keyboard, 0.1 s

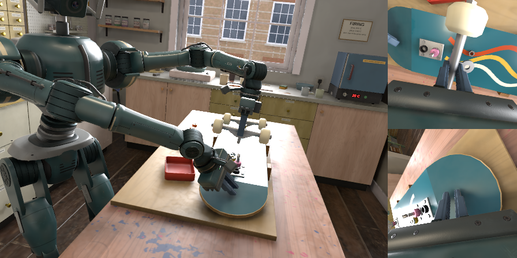R 155 422 735, 64 72 27, -32 57 -76, 11. L 193 315 935, -8 99 -7, 21 9 97, 15. Base. Camera 492, 3 32 95, 100 -10 0

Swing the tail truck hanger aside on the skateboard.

L> d3 f2 w22 k1 j1 x15
